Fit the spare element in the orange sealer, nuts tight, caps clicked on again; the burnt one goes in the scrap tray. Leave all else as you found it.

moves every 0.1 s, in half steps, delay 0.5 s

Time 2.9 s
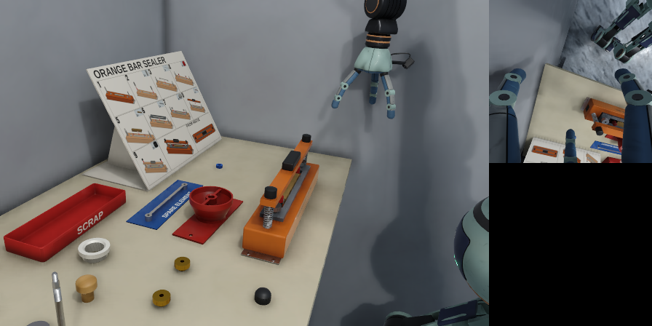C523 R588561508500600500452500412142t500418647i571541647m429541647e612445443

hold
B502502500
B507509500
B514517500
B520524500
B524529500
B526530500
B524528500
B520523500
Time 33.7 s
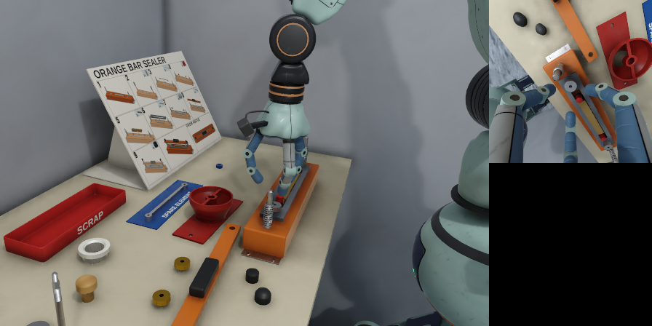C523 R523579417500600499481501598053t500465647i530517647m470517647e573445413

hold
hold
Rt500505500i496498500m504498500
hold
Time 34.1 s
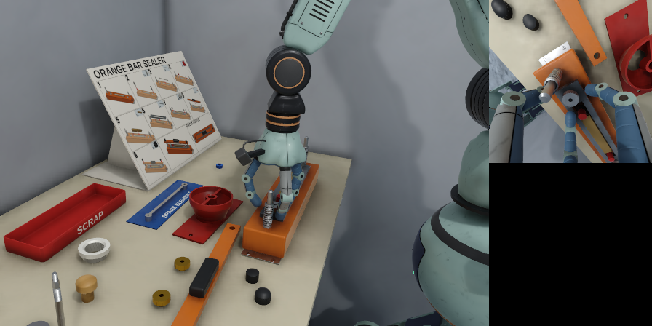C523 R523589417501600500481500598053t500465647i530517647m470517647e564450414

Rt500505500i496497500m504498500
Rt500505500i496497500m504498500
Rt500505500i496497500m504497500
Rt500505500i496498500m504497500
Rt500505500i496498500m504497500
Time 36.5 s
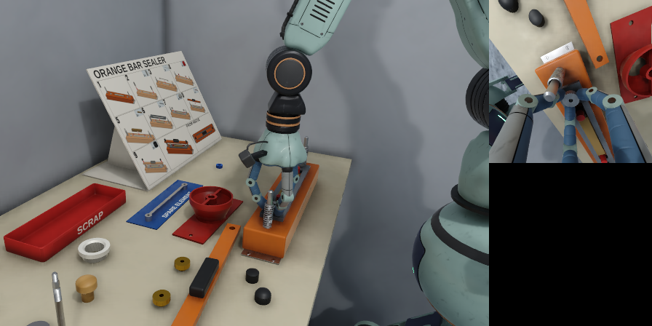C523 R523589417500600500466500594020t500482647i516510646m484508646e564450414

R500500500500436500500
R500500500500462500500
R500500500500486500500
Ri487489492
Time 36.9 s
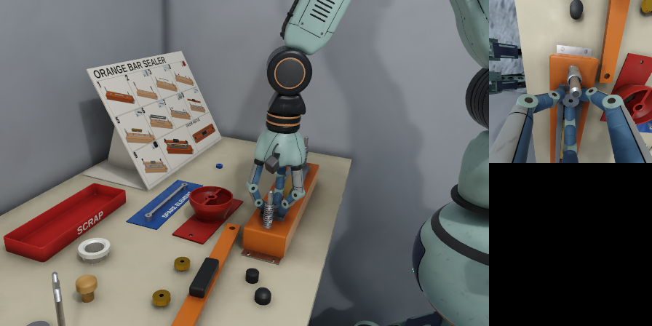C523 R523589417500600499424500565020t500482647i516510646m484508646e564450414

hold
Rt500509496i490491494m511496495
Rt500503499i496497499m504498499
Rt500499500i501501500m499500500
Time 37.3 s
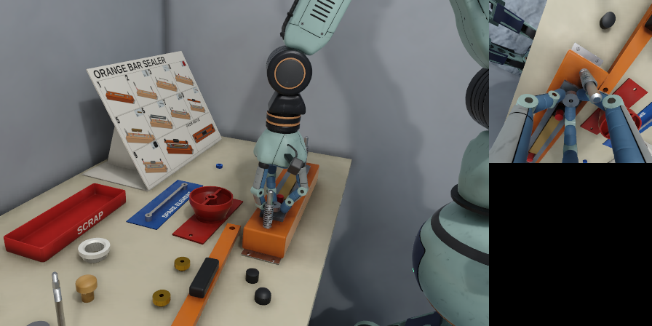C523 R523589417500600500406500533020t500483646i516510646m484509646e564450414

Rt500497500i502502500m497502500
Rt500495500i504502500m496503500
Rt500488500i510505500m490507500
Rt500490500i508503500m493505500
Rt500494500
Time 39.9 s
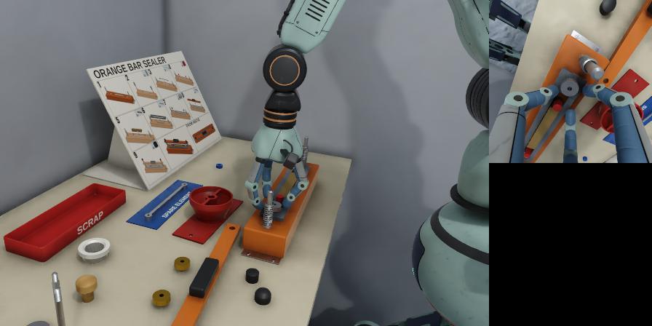C523 R522589420499600500406500534043t500471646i526515647m474515646e564450416

R538500554
R538500499t500514498
R517500452t500505499
R490500440t500501500
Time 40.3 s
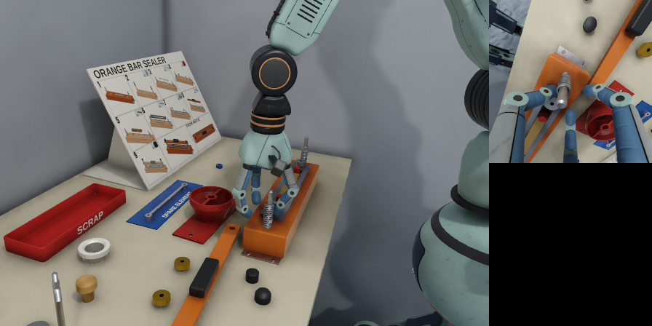C523 R515589415500600500406500534045t500469647i526515647m474515646e561452413

R466500463t500499500
R456500496
R480500545
R514500576
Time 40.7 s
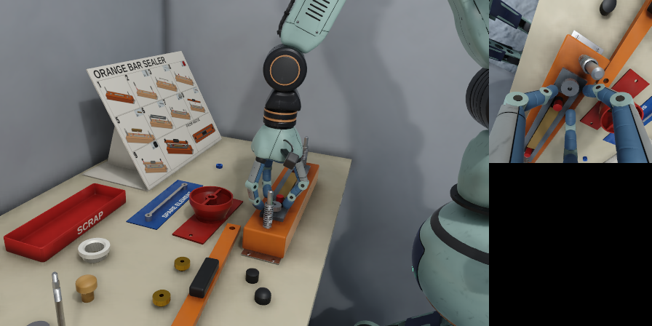C523 R522589420499600500406500534044t500471646i526515647m474515646e564450416

R537500553
R539500501t500515497
R518500454t500505499
R488500441t500501500
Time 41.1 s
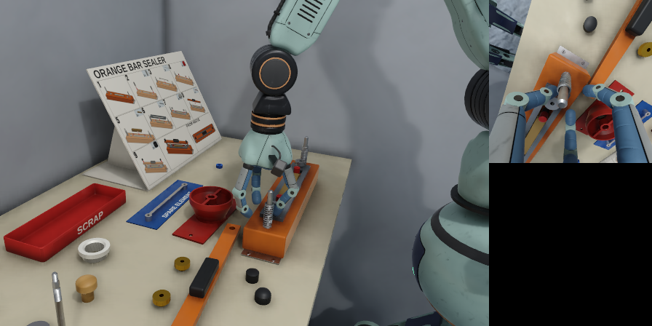C523 R516589415500600500406500534045t500468647i526515647m474515646e561452413

R463500460t500498501
R456500496
R482500545
R516500577
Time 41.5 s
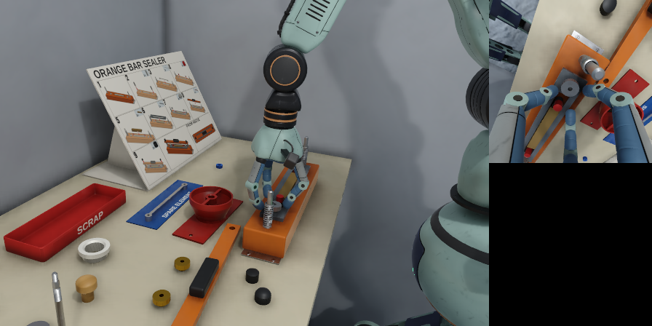C523 R523589420499600500406500534043t500471646i526515647m474515646e564450416

R538500554t500509498
R538500499t500515497
R517500452t500505499
R490498440t500501500
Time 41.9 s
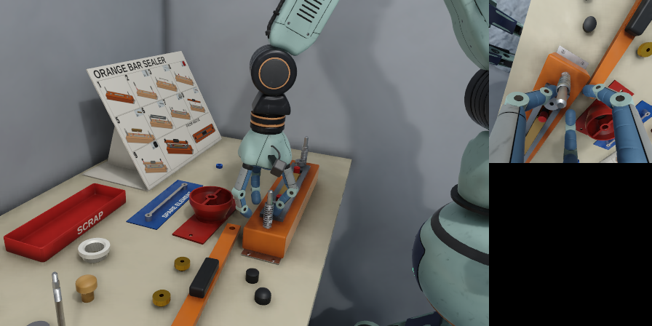C523 R515589415500600500406500534045t500468647i526515647m474515646e561452413

R465500461t500498500
R456500496
R480500545t500499500
R514500578
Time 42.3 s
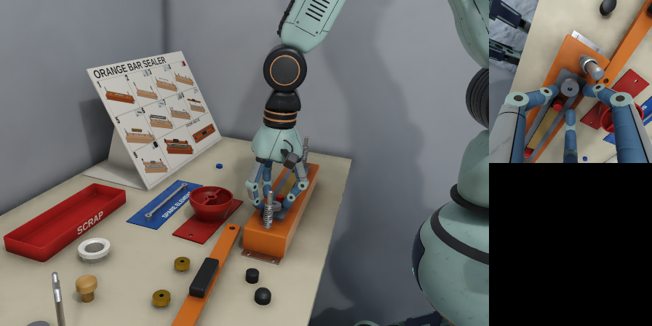C523 R522589420499600500406500534043t500471646i526515647m474515646e564450416

R538500554
R538500499t500515497
R517500452t500505499
R489500438t500501500
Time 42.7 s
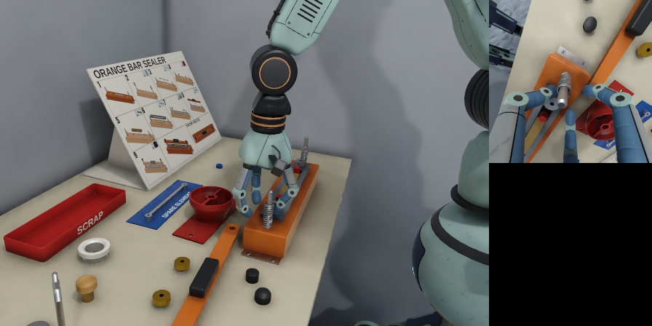C523 R516589415500600500406500533045t500468647i526515647m474515646e561452413

R463500462t500498501
R457500498
R482500546t500499500
R514500576
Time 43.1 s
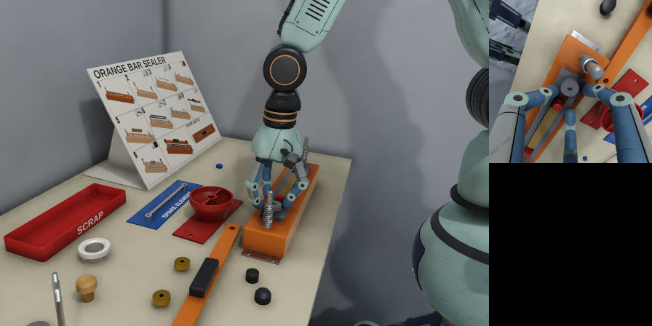C523 R522589420499600500406500534043t500471646i526515647m474515646e564450416

R538500554
R538500499t500515497
R518500454t500505499
R490498440t500501500
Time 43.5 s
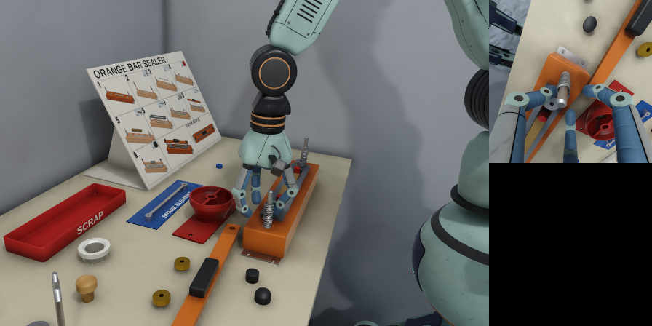C523 R516589415500600500406500533045t500468647i526515647m474515646e561452413

R465500461
R456500494t500499500
R480500545t500499500
R514500578
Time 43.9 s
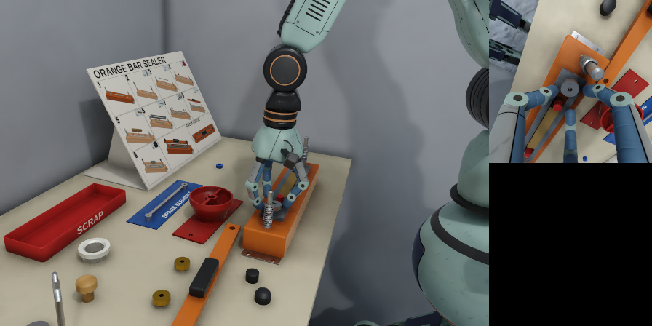C523 R522589420499600500406500534044t500471646i526515647m474515646e564450416

R538500554
R539500501t500514498
R518500454t500505499
R488500441t500501500
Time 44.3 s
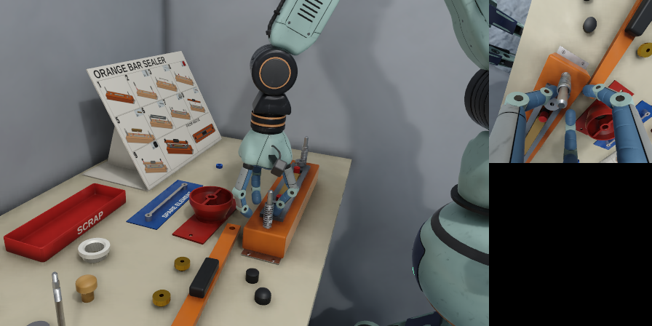C523 R515589415500600500406499533044t500470647i526515647m474515646e561452413

R465500461t500499500
R456500494
R482500545
R514500578
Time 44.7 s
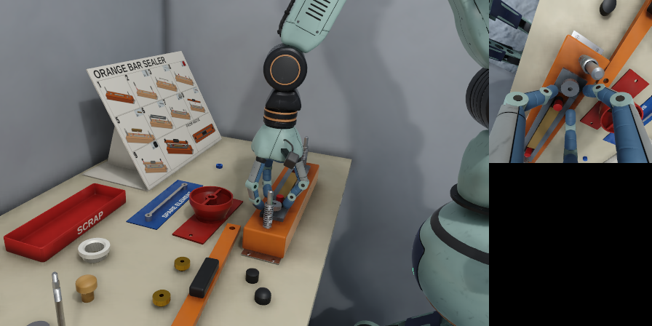C523 R523589420499600500406500534044t500471646i526515647m474515646e565450416

R539500556
R539500501t500514498
R517500452t500505499
R493500439t500501500
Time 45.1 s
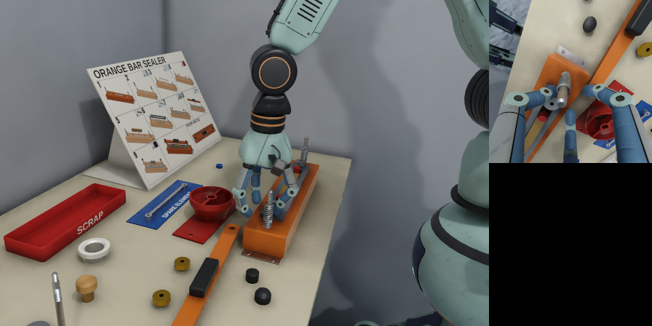C523 R515589415500600500406499533045t500469647i526515647m474515646e561452413

R489500462t500499500
hold
R500500500
R500500500
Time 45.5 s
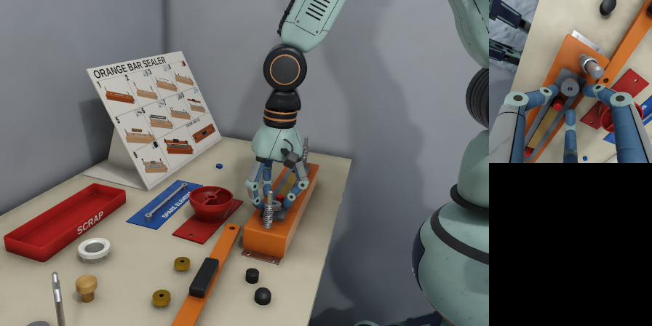C523 R523589420499600500406500534044t500471647i526515647m474515646e565450416

R496500499
R477500500499498498500
R461500505
R479500543
